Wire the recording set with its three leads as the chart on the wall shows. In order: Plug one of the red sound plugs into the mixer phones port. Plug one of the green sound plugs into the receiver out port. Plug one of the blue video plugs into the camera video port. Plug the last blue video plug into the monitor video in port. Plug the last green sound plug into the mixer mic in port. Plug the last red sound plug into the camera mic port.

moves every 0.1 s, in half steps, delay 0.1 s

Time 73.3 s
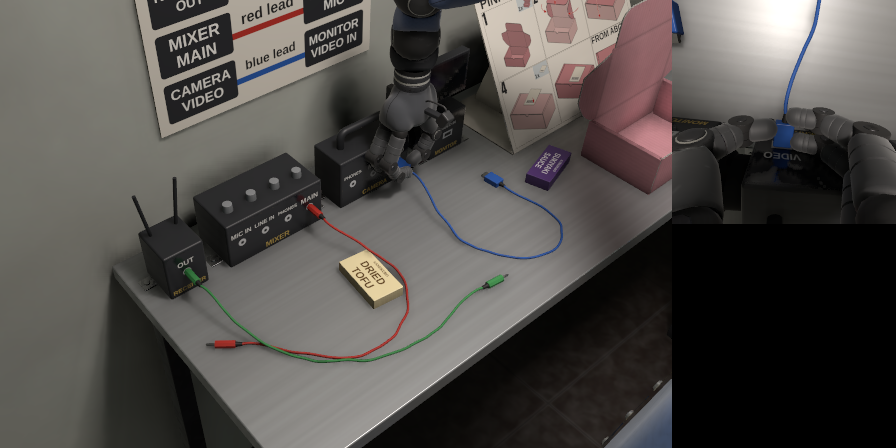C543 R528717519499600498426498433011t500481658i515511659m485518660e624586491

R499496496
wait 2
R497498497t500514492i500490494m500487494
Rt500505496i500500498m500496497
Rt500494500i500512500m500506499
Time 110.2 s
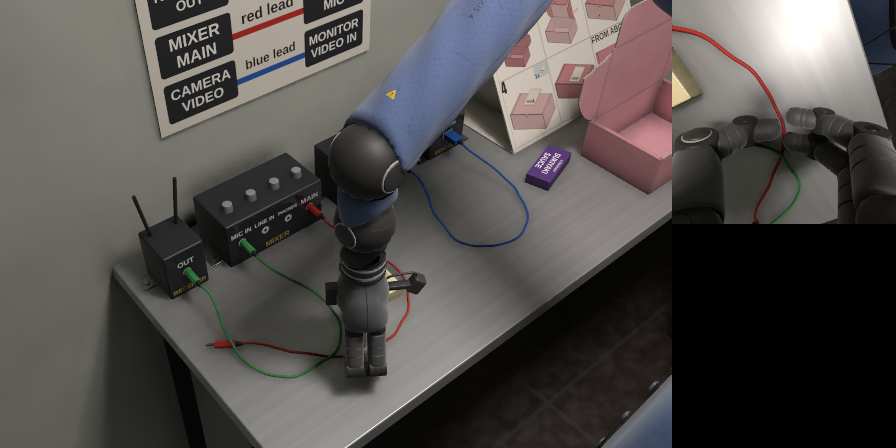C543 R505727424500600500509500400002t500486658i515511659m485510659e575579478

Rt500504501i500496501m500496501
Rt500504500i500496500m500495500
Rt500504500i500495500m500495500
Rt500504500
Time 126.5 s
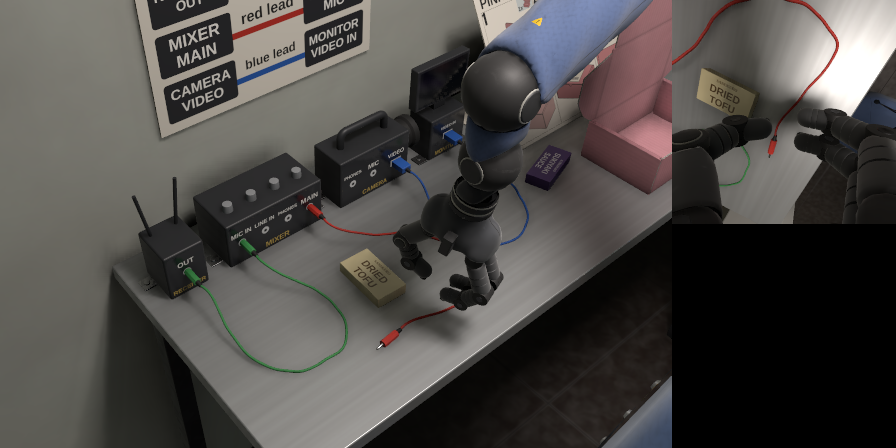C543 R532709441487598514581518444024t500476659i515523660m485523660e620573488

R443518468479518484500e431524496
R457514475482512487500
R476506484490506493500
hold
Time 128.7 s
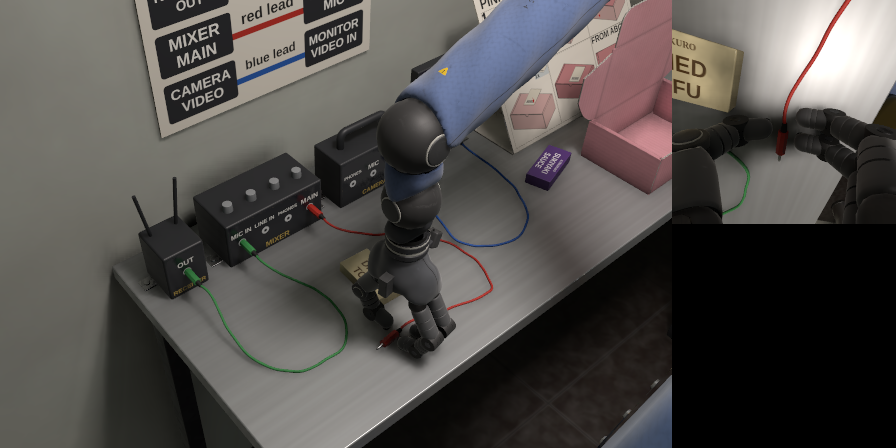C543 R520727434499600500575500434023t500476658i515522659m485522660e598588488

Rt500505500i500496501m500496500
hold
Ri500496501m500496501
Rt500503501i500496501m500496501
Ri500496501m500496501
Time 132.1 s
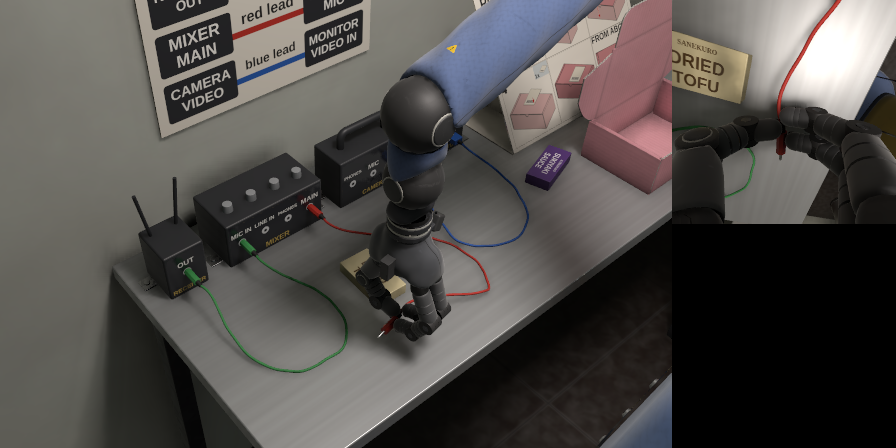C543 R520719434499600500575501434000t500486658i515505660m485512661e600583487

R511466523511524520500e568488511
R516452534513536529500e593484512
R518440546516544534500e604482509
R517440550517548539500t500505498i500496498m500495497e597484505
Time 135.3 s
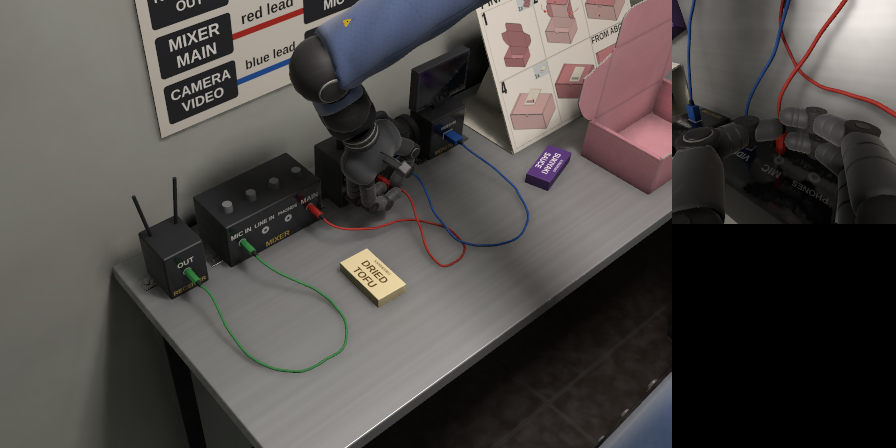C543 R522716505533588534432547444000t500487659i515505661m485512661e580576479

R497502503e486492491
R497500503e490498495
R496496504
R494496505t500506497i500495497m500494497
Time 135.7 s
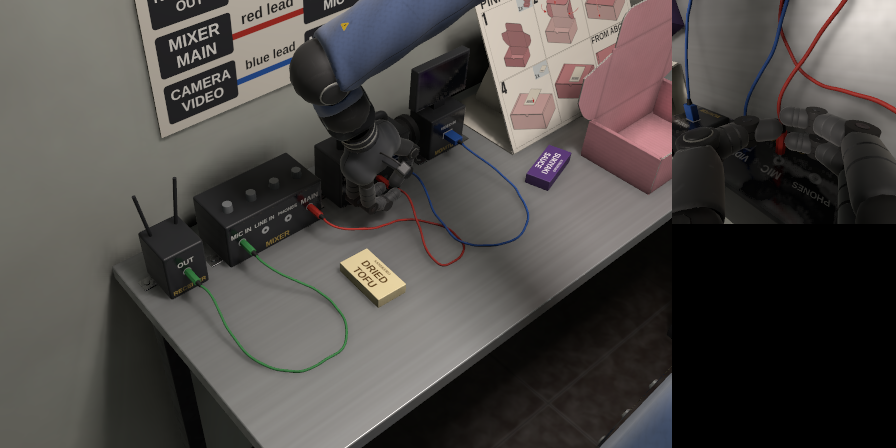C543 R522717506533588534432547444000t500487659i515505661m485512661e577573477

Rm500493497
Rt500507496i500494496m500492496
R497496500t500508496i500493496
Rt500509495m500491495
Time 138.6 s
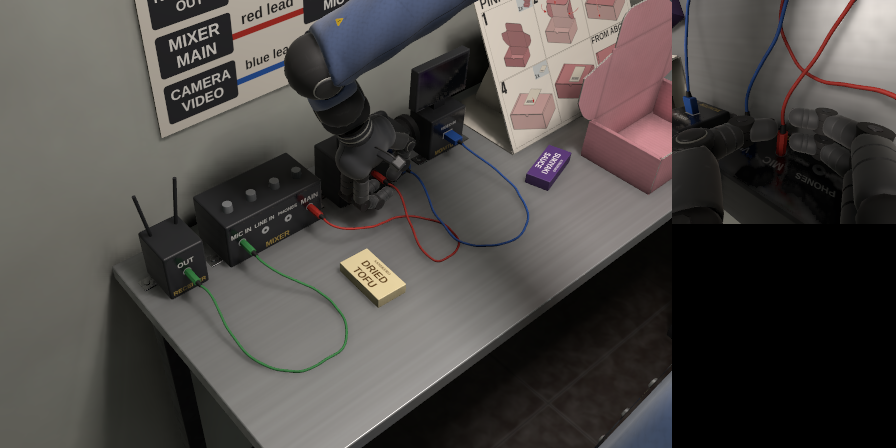C543 R520717509533588534433547443016t500479659i515517659m485519660e576574477

hold
Rt500501500i500499500m500499500
Ri500499500
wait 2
R496482490
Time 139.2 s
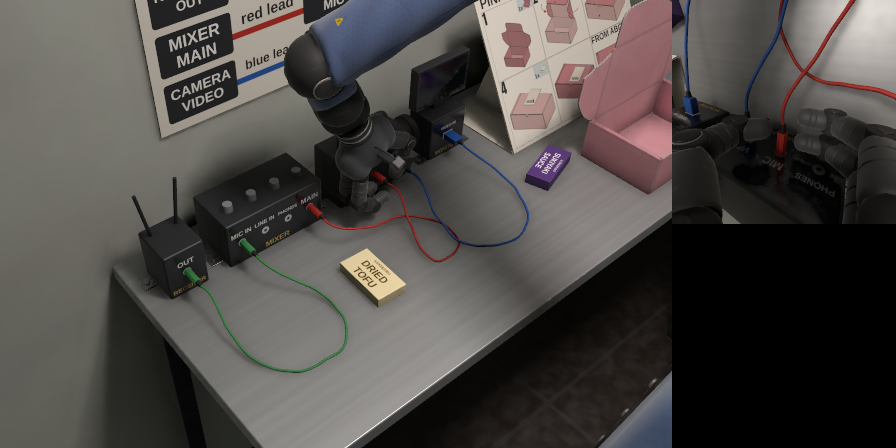C543 R520717509533588534433547443024t500476659i515523660m485523660e576574477

R495464477
R499450460501500501500e505466490
R505442449503498506500t500496500i500505500m500505500e520454492
R520436448508494520500t500488501i500513501m500513501e571442505
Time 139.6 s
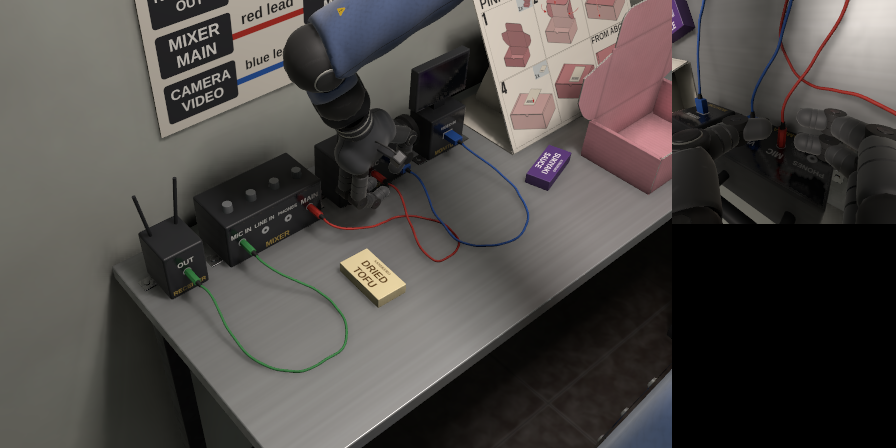C543 R520709503532588535432547443024t500476659i515523660m485523660e577569476

R537432455514492536500t500485507i500516508m500517509
R547434462520490547500t500486509i500513509
R546438468521488552500t500492507
R543442470522486553500m500502502
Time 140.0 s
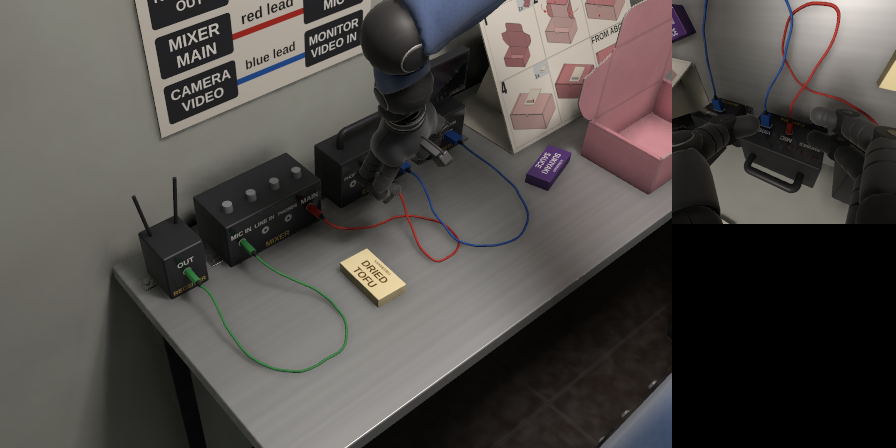C543 R527695494504588547425534444057t500459666i515539668m485540668e600555478

R541444470524486552500e661498517
R539448472521488549500t500498501e655516514
R533454474520488545500t500500499
R528466480516492535500e642568520
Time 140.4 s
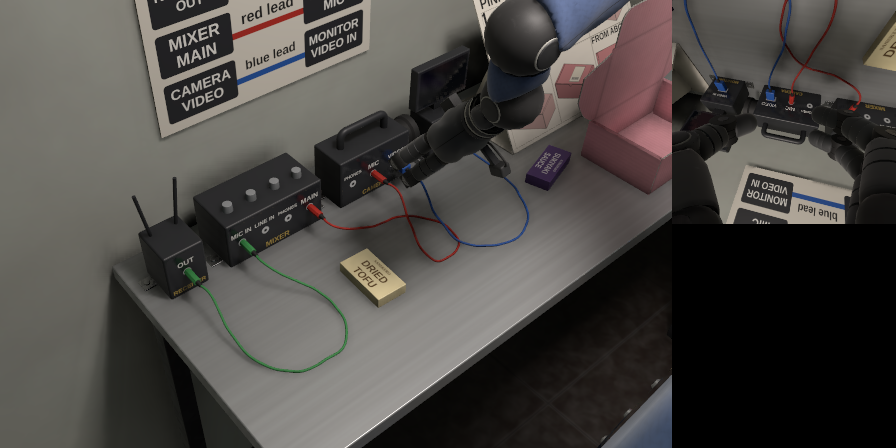C543 R534683489469574560421515440061t500457669i515540669m485541669e633553480

R520476487512494524500t500501499e625584520
R509486495507496513500e582562511
hold
hold
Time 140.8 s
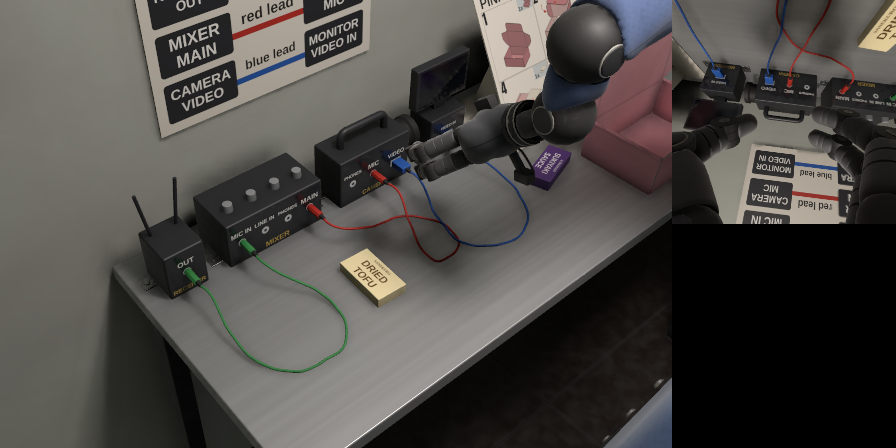C543 R538679487456564563422508438060t500458668i515540669m485541669e654564483

hold
hold
hold
hold
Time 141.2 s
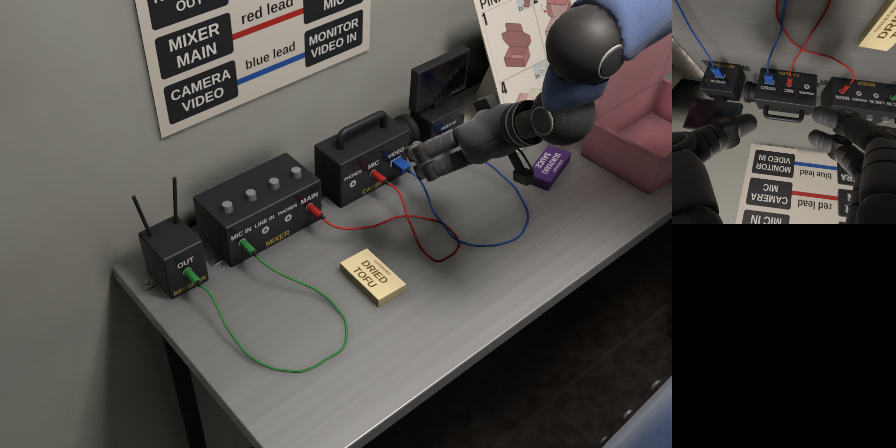C543 R538679487456564563422508438060t500458668i515540669m485541669e655565483

hold
hold
hold
hold
hold
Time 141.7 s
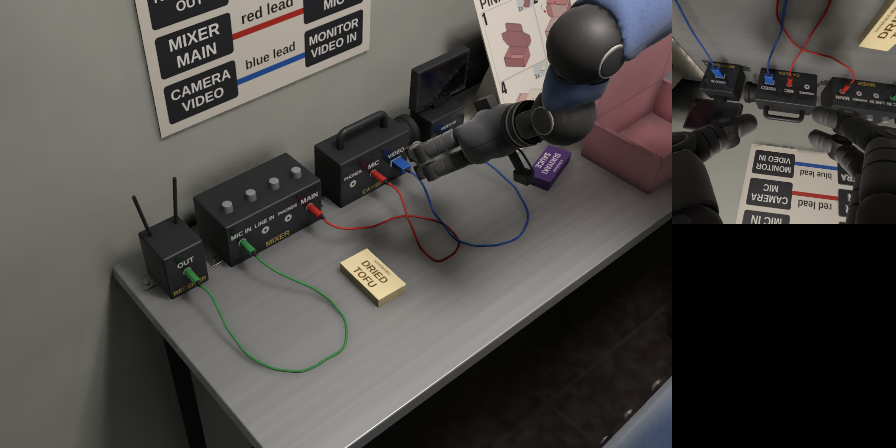C543 R538679487456564563422508438060t500458668i515540669m485541669e655565483

hold
hold
hold
hold
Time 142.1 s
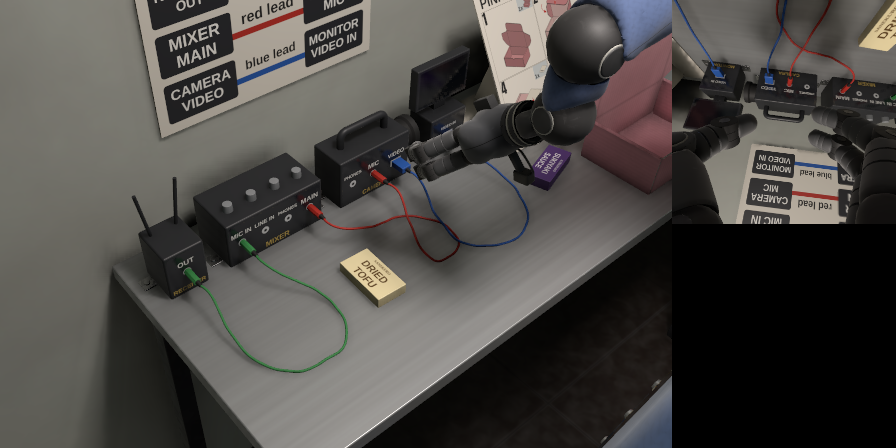C543 R538679487456564563422508438060t500458668i515540669m485541669e655565483

hold
hold
hold
hold
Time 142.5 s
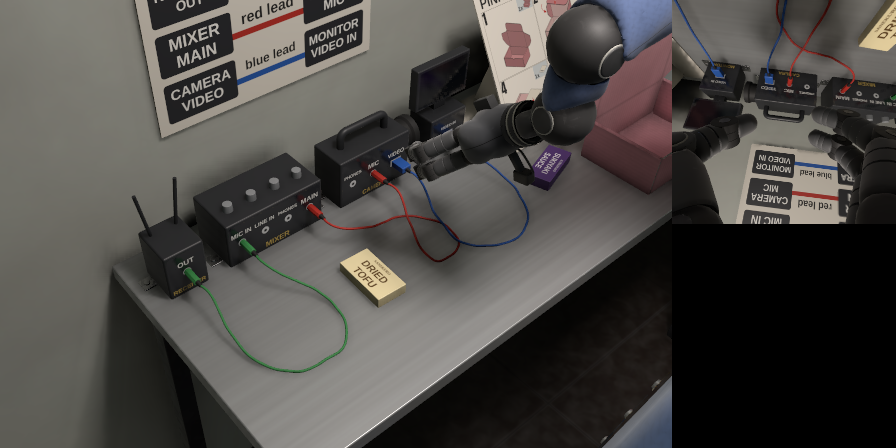C543 R538679487456564563422508438060t500458668i515540669m485541669e655565483

done
